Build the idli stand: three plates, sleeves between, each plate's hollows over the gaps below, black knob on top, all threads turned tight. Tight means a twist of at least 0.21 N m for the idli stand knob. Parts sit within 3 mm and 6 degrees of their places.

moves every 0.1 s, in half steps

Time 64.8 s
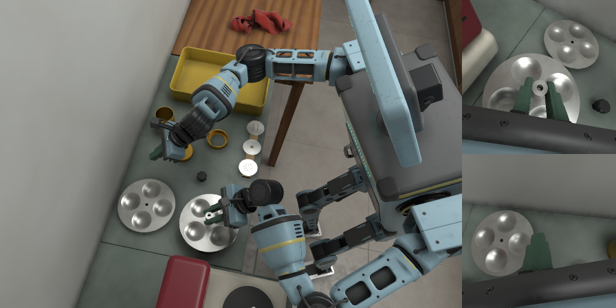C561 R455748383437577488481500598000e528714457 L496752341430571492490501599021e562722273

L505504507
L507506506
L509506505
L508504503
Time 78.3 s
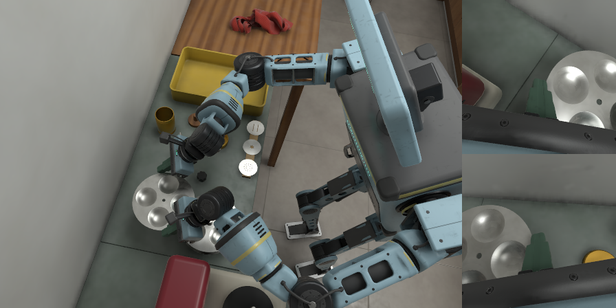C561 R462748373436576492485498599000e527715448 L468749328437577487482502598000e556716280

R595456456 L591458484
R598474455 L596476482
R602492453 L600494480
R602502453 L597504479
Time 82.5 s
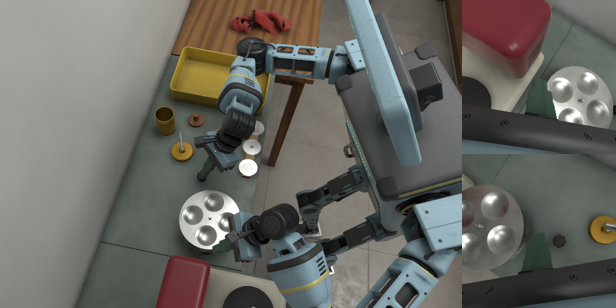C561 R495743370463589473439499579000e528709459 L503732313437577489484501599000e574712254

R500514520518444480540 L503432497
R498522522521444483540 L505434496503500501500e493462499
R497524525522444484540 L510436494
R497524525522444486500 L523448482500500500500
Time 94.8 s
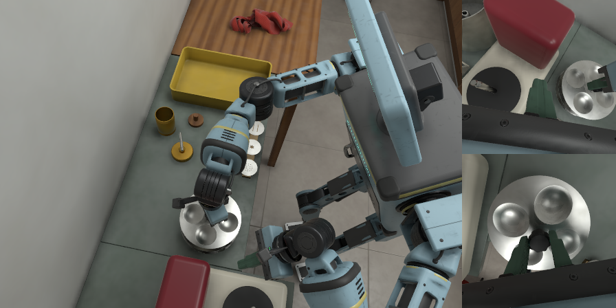C561 R502747338501600501464500593031e529699410 L518723301437577490484500599000e588707242

R504510498499612503500
R506510498501612502500e503518497
R507510495501612502500e504520494
R507510495499614503500
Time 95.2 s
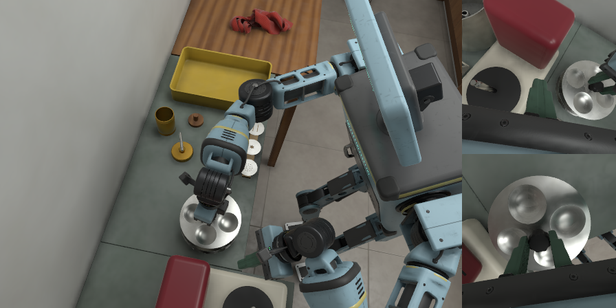C561 R502747338501600500546499589031e529702410 L518723301437577490484500599000e588707242

R506510493499612503500
R504510494498612501500
R506510493498612501500
R505510496499606503510
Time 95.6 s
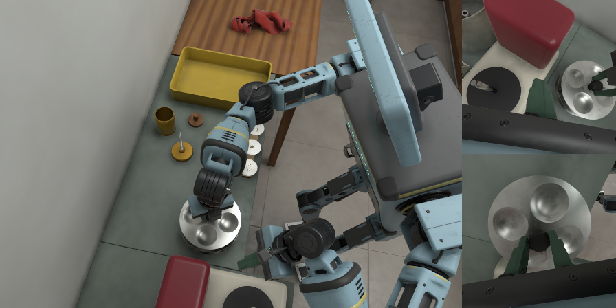C561 R502748338502600500597498525031e529703409 L518723301437577490484500599000e588707242

R504510494499566503500
R505510496498524501500
hold
R498498501
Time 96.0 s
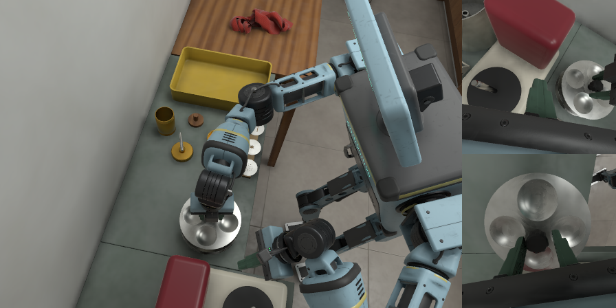C561 R502749337501600499600499505041e529705409 L518723301437577490484500599000e588707242

hold
hold
hold
R500500500500452500500
R501500502502404499500
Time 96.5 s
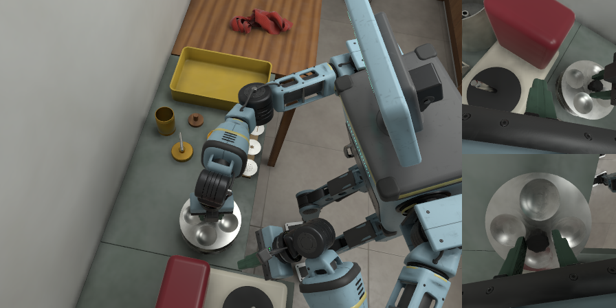C561 R502749337501600499598499519041e529704409 L518723301437577490484500599000e588707242

R499500503502386499500
R498500501501384497500
R500500500501384497500
R500500500502384499500
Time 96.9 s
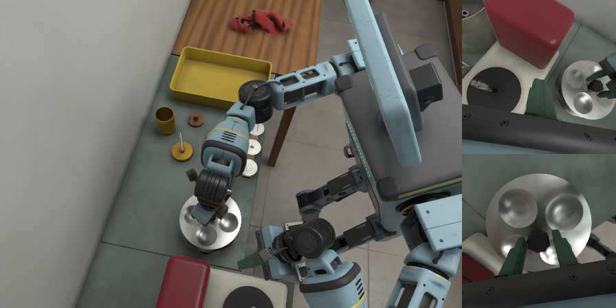C561 R502749338501600500549499587041e529702410 L518723301437577490484500599000e588707242

R500500500502384499500
R500500500501384497500
R500498500501384497500
R498498501502384499500
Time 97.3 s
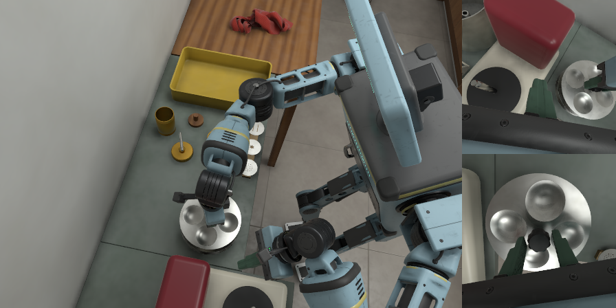C561 R502749338501600501465499594041e529700410 L518723301437577490484500599000e588707242

R498500501502386499500
R500500500502386499500
R500500500503384497500
R500500500503384497500
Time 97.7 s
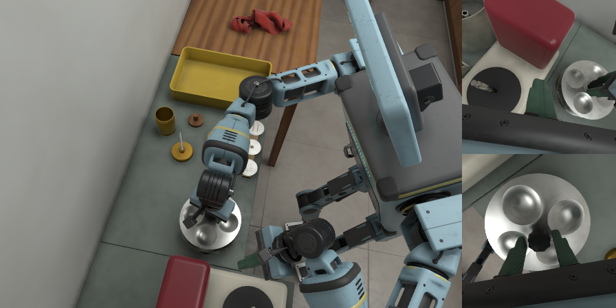C561 R502749338500600501406499534041e529699410 L518723301437577490484500599000e588707242

R499500498501384497500
R499500498502384499500
R500500500502384499500
R500500500501384497500
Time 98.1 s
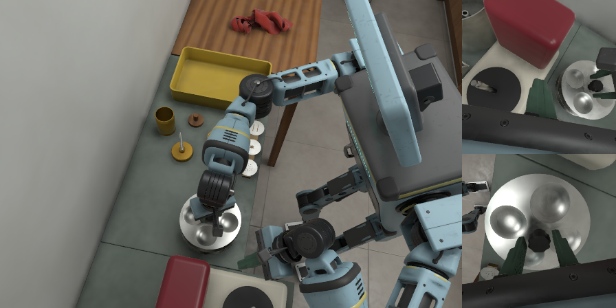C561 R502749337498600500413499450041e528698411 L518723301437577490484500599000e588707242

R500500500501384497500
R498500501501384497500
R500500500502384499500
R500500500502386499500
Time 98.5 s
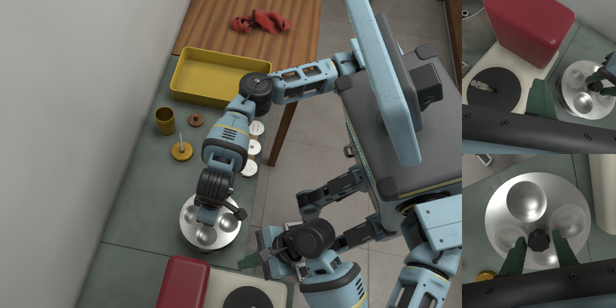C561 R502749338499600499483499402041e528697412 L518723301437577490484500599000e588707242

R500498500504384498500
R500498500504384498500
R500500500501384497500
R500500500501392497479
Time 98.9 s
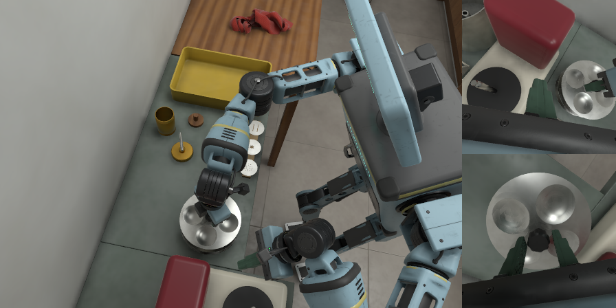C561 R502748337500600499564499423041e528696412 L518723301437577490484500599000e588707242

R500500500502432499500
hold
R500500500500496500500
R500500500
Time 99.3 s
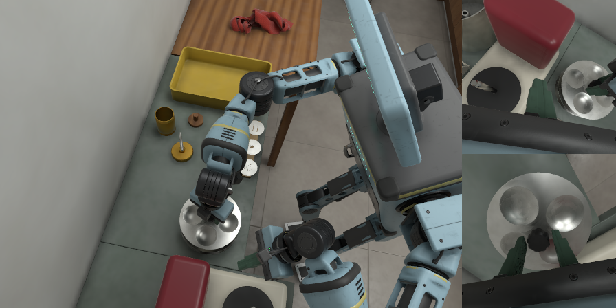C561 R502748337500600499584499446041e528696411 L518723301437577490484500599000e588707242

hold
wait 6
R502500499
hold
hold
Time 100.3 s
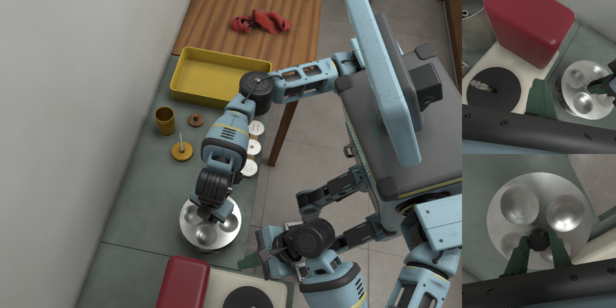C561 R502748337500600499584499446031e528696411 L518723301437577490484500599000e588707242

R502502499500548500500
R502502499498598501500
R502504499499616503500
R502504499499616503500
